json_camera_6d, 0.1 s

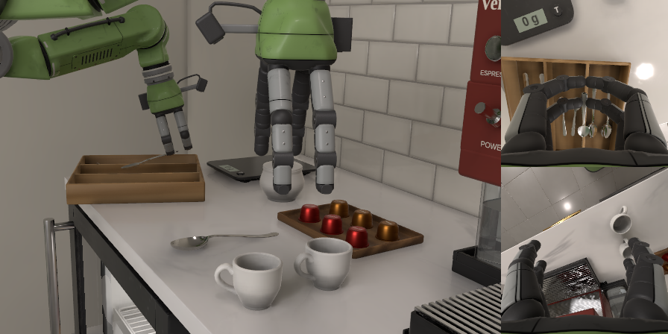R 38 -8 573, -2 97 24, -10 -24 97, 126, tips 18 -74 147, 18 74 147, -18 74 147, -18 -74 147. L -144 -30 1205, 23 94 27, 17 23 -96, 0, tips 18 8 130, 18 -6 130, -18 -10 131, -18 10 131. Camera 340, 2 -97 -24
{"right": {"position": [0.038, -0.008, 0.573], "rotation": [-0.994, 0.003, -0.105, -0.103, -0.239, 0.965], "gripper": 0.126, "thumb": [0.018, -0.074, 0.147], "index": [0.018, 0.074, 0.147], "middle": [-0.018, 0.074, 0.147], "ring": [-0.018, -0.074, 0.147]}, "left": {"position": [-0.144, -0.030, 1.205], "rotation": [0.958, -0.267, 0.102, 0.167, 0.231, -0.959], "gripper": 0.000, "thumb": [0.018, 0.008, 0.130], "index": [0.018, -0.006, 0.130], "middle": [-0.018, -0.010, 0.131], "ring": [-0.018, 0.010, 0.131]}}

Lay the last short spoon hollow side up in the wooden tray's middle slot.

{"right": {"position": [0.038, -0.008, 0.573], "rotation": [-0.994, 0.003, -0.105, -0.103, -0.239, 0.965], "gripper": 0.126, "thumb": [0.018, -0.074, 0.147], "index": [0.018, 0.074, 0.147], "middle": [-0.018, 0.074, 0.147], "ring": [-0.018, -0.074, 0.147]}, "left": {"position": [-0.159, -0.036, 1.231], "rotation": [0.956, -0.281, 0.080, 0.151, 0.240, -0.959], "gripper": 0.000, "thumb": [0.018, 0.007, 0.129], "index": [0.018, -0.004, 0.129], "middle": [-0.018, -0.006, 0.129], "ring": [-0.018, 0.006, 0.129]}}
